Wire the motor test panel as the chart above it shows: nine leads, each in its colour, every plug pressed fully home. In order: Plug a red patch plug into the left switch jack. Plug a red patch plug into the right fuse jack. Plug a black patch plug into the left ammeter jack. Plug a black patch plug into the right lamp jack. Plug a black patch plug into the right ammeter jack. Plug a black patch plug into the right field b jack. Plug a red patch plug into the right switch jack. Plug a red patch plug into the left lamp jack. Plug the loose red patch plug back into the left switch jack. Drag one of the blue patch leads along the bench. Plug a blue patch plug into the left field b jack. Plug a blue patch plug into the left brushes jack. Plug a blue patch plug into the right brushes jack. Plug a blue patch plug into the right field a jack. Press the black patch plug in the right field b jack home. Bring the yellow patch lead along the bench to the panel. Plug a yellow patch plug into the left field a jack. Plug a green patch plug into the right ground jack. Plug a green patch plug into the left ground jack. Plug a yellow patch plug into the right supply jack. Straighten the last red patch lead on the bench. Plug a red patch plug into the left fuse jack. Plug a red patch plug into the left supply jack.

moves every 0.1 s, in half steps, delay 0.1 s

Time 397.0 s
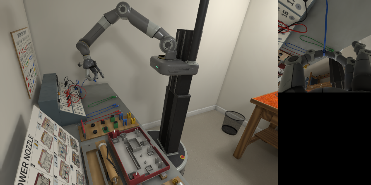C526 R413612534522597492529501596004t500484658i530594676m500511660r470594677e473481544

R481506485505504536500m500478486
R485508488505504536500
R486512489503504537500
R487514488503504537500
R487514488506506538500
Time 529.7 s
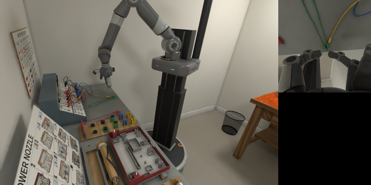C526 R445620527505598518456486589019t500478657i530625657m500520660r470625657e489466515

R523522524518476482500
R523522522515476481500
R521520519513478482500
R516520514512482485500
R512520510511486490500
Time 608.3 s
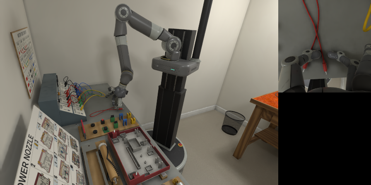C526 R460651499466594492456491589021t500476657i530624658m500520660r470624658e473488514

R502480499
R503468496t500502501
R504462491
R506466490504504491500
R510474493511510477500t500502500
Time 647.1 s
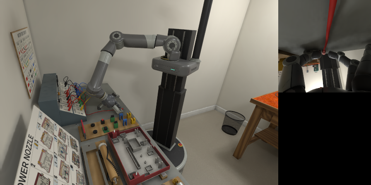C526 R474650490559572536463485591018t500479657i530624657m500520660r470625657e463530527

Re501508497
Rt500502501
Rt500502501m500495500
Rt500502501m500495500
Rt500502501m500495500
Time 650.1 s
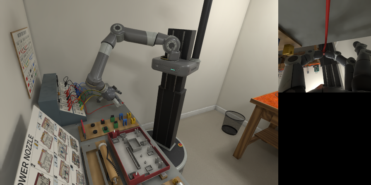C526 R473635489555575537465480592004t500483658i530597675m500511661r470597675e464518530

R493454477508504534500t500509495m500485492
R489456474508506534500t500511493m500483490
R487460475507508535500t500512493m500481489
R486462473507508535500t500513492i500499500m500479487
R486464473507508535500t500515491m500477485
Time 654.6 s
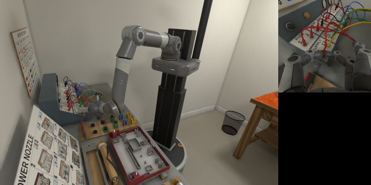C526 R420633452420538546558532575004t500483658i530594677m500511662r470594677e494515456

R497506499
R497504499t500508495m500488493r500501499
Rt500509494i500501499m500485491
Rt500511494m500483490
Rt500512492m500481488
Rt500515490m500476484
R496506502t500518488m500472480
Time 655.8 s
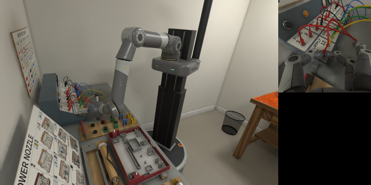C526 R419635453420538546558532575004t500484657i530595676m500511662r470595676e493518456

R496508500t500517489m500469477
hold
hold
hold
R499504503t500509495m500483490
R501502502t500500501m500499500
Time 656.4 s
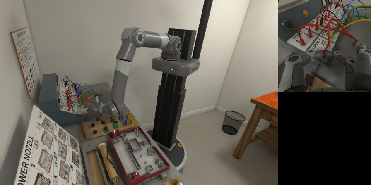C526 R419635453419538546558532575004t500485657i530595676m500512663r470595676e493518456

R501500502t500498500m500501500
R499500503499500498500t500497500m500503500
R498498505488500490500t500496499m500505500
R498496505477500482500t500493500i500508496m500509499r500509496e469446545
R500496504472498481500i500519490m500506498r500519490
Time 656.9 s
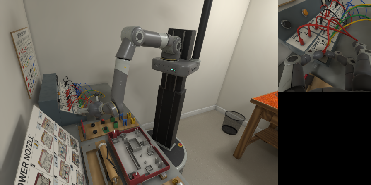C526 R419635454421542544559533574008t500482657i530595676m500514663r470594676e492515458

R500496504471498479500t500498500i500520489m500503498r500519489
R501498502470498477500t500501501i500519488r500520488
R499498503471498479500i500513490m500499499r500524481
R498496505471498479500r500520483
R498494505471498479500t500501500i500505495r500508493e476456575
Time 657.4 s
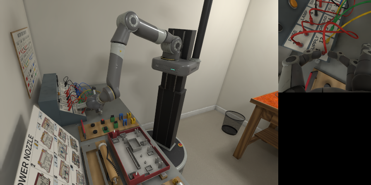C526 R419634454431566529565539565017t500479658i530619662m500519660r470619662e484499473

R496492506471498479500r500499501
R496492505474498480500
R496494502483500489500r500497503
R500500500493500495500
Ri500501500
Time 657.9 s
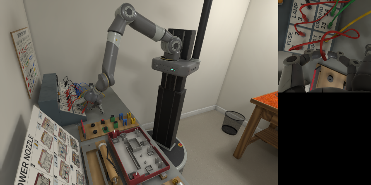C526 R418633455443582511571542556016t500479658i530624657m500518660r470626656e479490490

hold
hold
hold
hold
hold
Rt500504500m500496500
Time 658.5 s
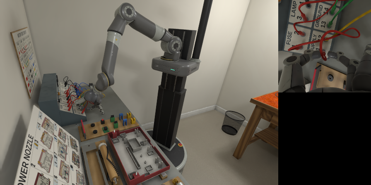C526 R418633455444582510572541556016t500479658i530625657m500518660r470625657e479490491

R500498500t500505500m500495500
Rm500495500
Rt500504500m500495500
Rt500504500m500495500
Rm500495500
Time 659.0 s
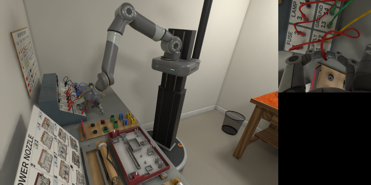C526 R418633455444582510572541556005t500484658i530625657m500513660r470625657e479490491

Rt500502498m500494497r500499501
Rt500510494i500496503m500483490r500496503
Rt500517489i500493506m500474482r500493506
Rt500519488i500493506m500472480r500492507
Ri500492506r500492506
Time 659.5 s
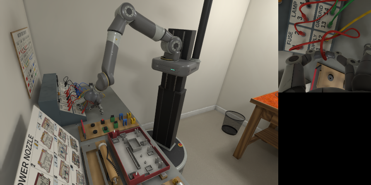C526 R418633455444582510571542556004t500484659i530620661m500512661r470620661e479490491

Rt500519487i500492506m500471479r500492506
Ri500492506r500492506
R498506501i500492505r500492505
R496512500i500492505r500492505
R494516496i500492505r500496503
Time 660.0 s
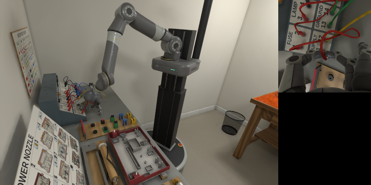C526 R418633455444582510571542556004t500485659i530609669m500512661r470608670e479490491

R491522496i500492505r500495503
R488524495
R491522496i500496502r500500499
Rr500499500
R494518496r500498501
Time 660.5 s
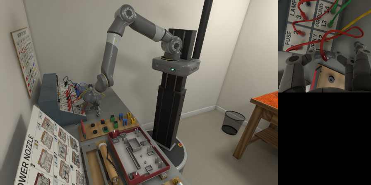C526 R417635454444582510571542556004t500485658i530599675m500512661r470603673e478492490

Ri500499500r500495503
hold
Ri500498501
Ri500497501r500499500
hold
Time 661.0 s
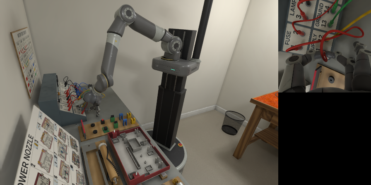C526 R417635454444582510571542556004t500485658i530598675m500512661r470599675e478492490

hold
Ri500499500r500497501
hold
Rr500496502
hold
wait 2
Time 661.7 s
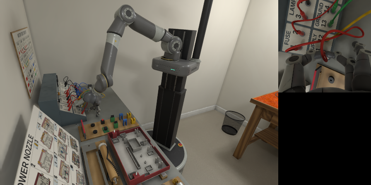C526 R417635454445583510572541556003t500486658i530594676m500512660r470598675e478492490

hold
hold
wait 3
R500506500t500518489
R503500501t500514491i500505498m500476483r500501499
R503496501t500504496i500517491m500490492r500508496
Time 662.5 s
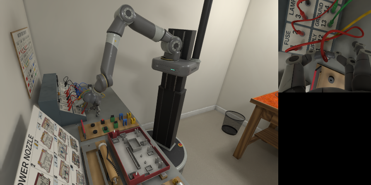C526 R417635454445583510572541556002t500486658i530594676m500511661r470597676e478492490

R506496499t500494500i500522487m500505498r500517490
R512494492t500492501i500525483m500509499r500516490
R519492484t500492501m500511500r500516489e504494494
R527486477m500508501r500514489e509490491
R533482476t500498500m500503501e515484486
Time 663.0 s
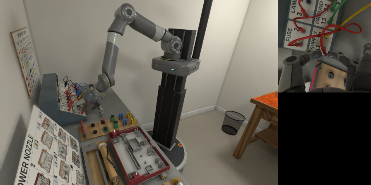C526 R420633452444582510572541556018t500479658i530623659m500519659r470616664e479491489

R538472478m500500501r500506495e520474487
R538460483500498500500e523462497
R527436500495492498500m500499500e525440528
R511412517489486497500e528416564
R499402532482480496500
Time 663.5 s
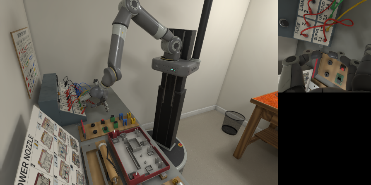C526 R429621448444583505569543558020t500477658i530624657m500521660r470625657e485480489

R492406542479476495500
R489412548478474493500
R484420553478470493500
R478430558480468492500
R473438561483466493500
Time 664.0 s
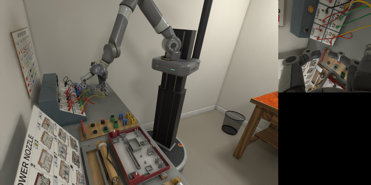C526 R427596460450584477557551565020t500477658i530624657m500520660r470625657e496458516

R468446561487464493500
R467454562492464493500
R461464560498464492500
R458476559503464492500
R458486555509464491500
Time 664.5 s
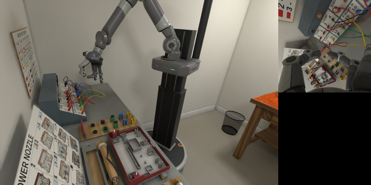C526 R418583476467584458537553577020t500477658i530624657m500520660r470625657e503452530

R460494554514466493500
R465500545517468494500
R465504541519470493500
R466508535520472492500
R465512533522472491500
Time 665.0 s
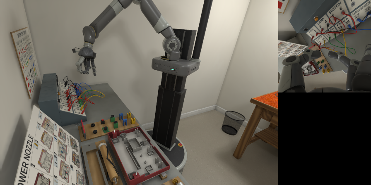C526 R408583489486592463513538591020t500477658i530624657m500520660r470625657e496458528

R468514530522472491500
R469518527522472491500
R470520524522472491500
R471522522521472489500
R472524521520472490500
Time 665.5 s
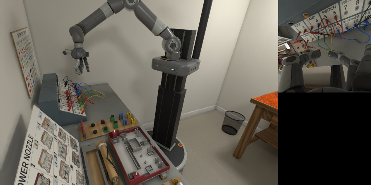C526 R400588497503598482489518598020t500477658i530624657m500520660r470625657e485469521

R473526518520472490500
R475528517519474488500
R478530514519474488500
R481528512515474490500
R488524506512478492500
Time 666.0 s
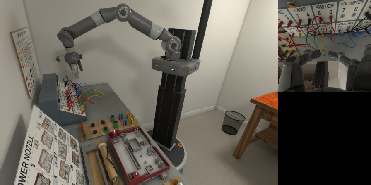C526 R393595503516599502465504594020t500477658i530624657m500520660r470625657e474487514

R494518505510484493500
R496514502508488494500
hold
R500502500
hold
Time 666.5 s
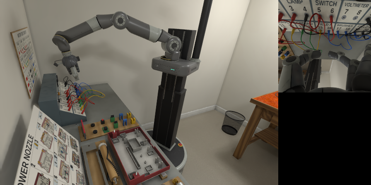C526 R392599504520597510454500589020t500477658i530624657m500520660r470625657e470498510

hold
R516494505497498504500t500496500m500504500
R536486513495498507500t500487501m500513500
R552476518495500512500t500483505m500518506
R560474521494500514500
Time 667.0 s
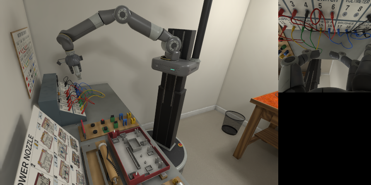C526 R397597506516598508454500589032t500472659i530624657m500527660r470625657e473490512

R567472522492500515500
R574468527492500515500
R579466527490500516500e578408539
R579466527490502516500e579420540
R572470526491500513500
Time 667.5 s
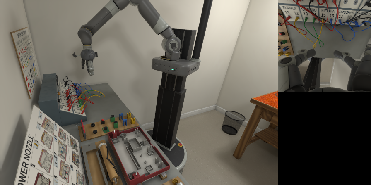C526 R416589512500600500454500589055t500460664i530624657m500538666r470625657e492462520

R560476521494500510500t500499500
R540484513496500506500
R519494506
hold
hold
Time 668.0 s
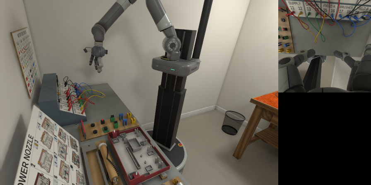C526 R428584516492600496454500589056t500459664i530624657m500538666r470625657e507450526

R500500500500500500500
hold
hold
hold
hold
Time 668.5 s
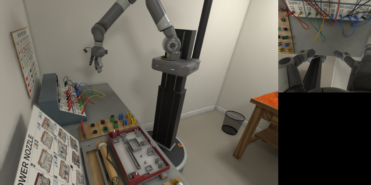C526 R428584516492600496454500589056t500459664i530624657m500538666r470625657e507450526

hold
hold
hold
hold
hold
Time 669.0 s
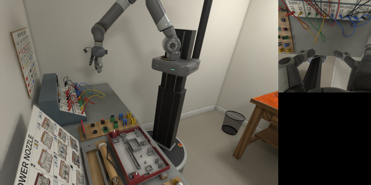C526 R428584516492600496454500589056t500459664i530624657m500538666r470625657e507450526

done
